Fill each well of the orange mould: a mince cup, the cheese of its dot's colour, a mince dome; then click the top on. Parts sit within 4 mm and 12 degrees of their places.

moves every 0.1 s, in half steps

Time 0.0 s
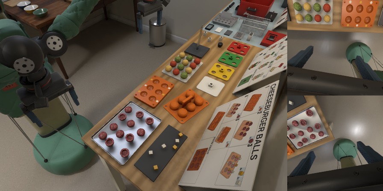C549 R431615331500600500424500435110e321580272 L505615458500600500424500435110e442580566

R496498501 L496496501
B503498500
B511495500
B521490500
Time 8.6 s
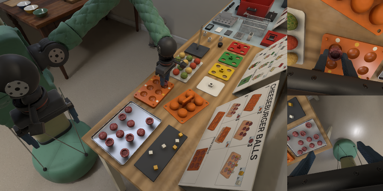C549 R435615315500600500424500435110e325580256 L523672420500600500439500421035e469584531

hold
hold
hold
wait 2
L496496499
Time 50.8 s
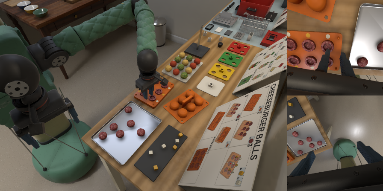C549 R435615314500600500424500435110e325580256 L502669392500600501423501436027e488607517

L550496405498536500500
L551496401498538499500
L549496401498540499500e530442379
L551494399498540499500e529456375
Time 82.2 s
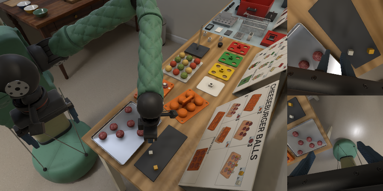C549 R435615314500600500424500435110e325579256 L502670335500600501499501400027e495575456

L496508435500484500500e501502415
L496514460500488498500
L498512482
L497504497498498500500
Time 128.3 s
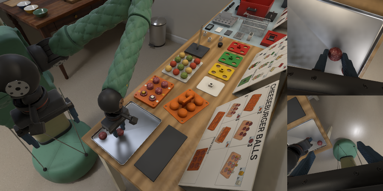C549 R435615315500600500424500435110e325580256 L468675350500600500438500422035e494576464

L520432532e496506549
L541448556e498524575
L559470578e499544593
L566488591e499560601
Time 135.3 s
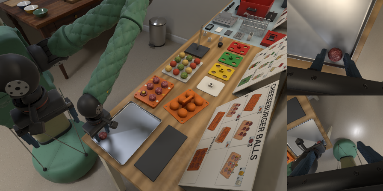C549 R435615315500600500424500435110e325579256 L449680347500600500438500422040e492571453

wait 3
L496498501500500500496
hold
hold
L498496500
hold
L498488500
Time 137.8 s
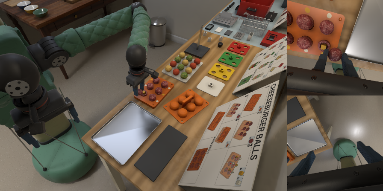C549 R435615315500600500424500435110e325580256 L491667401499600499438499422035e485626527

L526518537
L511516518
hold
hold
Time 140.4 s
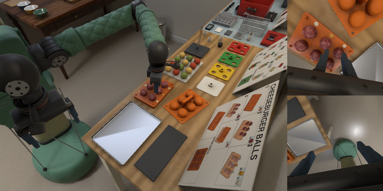C549 R435615315500600500424500435110e325580256 L513664401500600501482500402032e486620524

L553496483500462498500e513458470
L555496482500462498500
L553496483500462498500
L553496483500464500500
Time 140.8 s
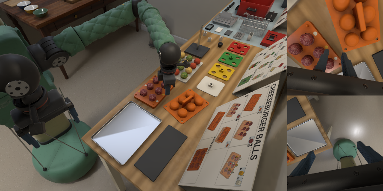C549 R435615315500600500424500435110e325580256 L524664397500600500510500400032e488612519

L553496483500462500500
L555496482500462498500
L553496483500462498500
L553496483500462498500
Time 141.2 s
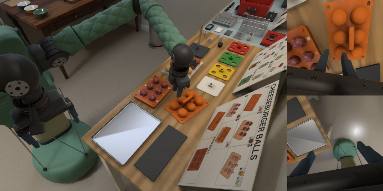C549 R435615315500600500424500435110e325580256 L536664393500600501536501407032e490603512

L556496484500462498500
L553498483500464498500e516474451
L542504487500468500500
L529506491500476500500
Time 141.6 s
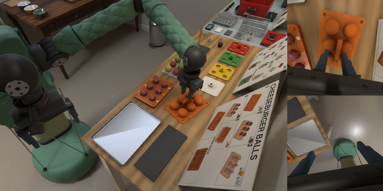C549 R435615315500600500424500435110e325580256 L547665389499600501558501418032e492598504

L516502496
L502496500500496498500
hold
hold
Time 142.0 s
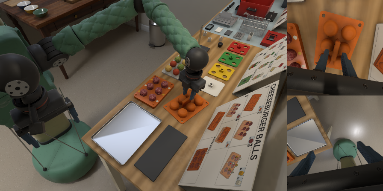C549 R435615315500600500424500435110e324580256 L548665389500600500561500421032e492597503

hold
hold
L498506499
L497514497500502500500
L495520497
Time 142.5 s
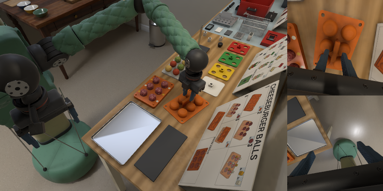C549 R435615315500600500424500435110e324580256 L548667389500600501560501420032e493598502

L496520499
L496516501
L498512500
L498506500
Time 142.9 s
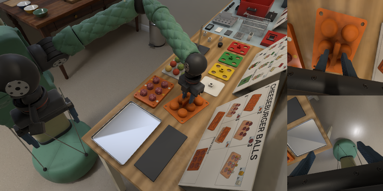C549 R435615315500600500424500435110e325580256 L548672388500600501560500420032e493598502

hold
L496498501
L496498501500500500468
hold
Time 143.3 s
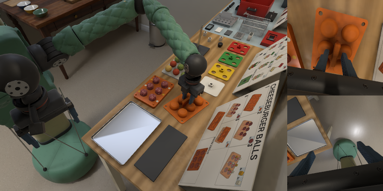C549 R435615315500600500424500435110e324580256 L548672388500600501560500420032e493599502

hold
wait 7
L496494501
hold
hold
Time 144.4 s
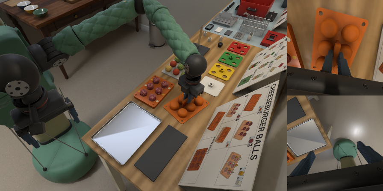C549 R435615315500600500424500435110e324580256 L548673389500600501560501420014e493599502

L496478501
L494460501
L487438505500496500500
L475428515500490500500
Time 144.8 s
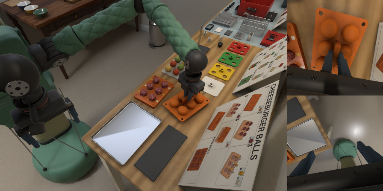C549 R435615315500600500424500435110e324580256 L547666389500600501561501421014e492597503

L450438529500486500500
L425458546500486500500e484540558
L409478556500486500500
L407492558500484500500
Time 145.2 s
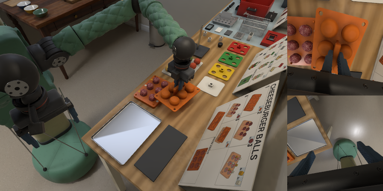C549 R435615315500600500424500435110e325580256 L534657397501600500568500427014e488605516

L407496556500484502500
L407498556500484502500
L416498550500486502500
L430502542500490502500
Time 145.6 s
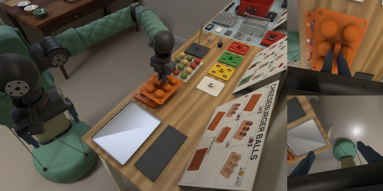C549 R435615315500600500424500435110e324580256 L516657408500600499576499435014e484627528

L448506530502492501500
L466508519502494500500
L482504509
hold
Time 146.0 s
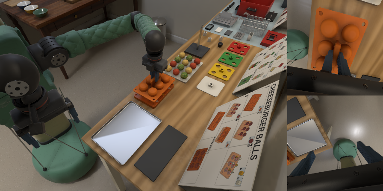C549 R435615315500600500424500435110e324580256 L509659413501600500579500438014e483638531

hold
hold
L498506500
L497518503499500502500
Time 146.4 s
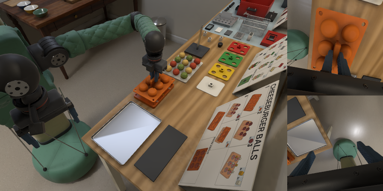C549 R435615315500600500424500435110e325580256 L509661413500600500579500438014e483639531

L497526503
L496524501500500500500
L498522500
L496516501
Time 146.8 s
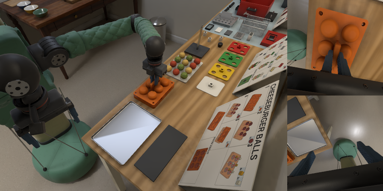C549 R435615315500600500424500435110e325580256 L509666413500600500579500438014e482643532

L496512501
L496512501
L498512500
L498512500
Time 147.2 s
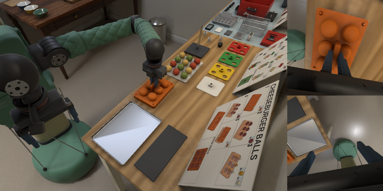C549 R435615315500600500424500435110e325580256 L509669413500600500579500438014e482645532

L496512501
hold
L496506501
L496498501
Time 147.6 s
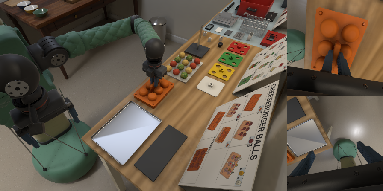C549 R435615315500600500424500435110e325580256 L509669413500600500579500438014e482645532

L496492501
L496488501
hold
hold
L496490501
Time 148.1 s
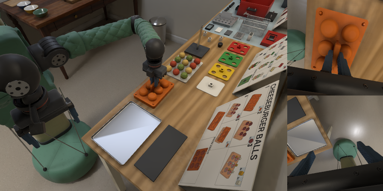C549 R435615315500600500424500435110e324580256 L509669413500600500579500438014e482645532

L496494501500500500520
hold
hold
hold
L498496500
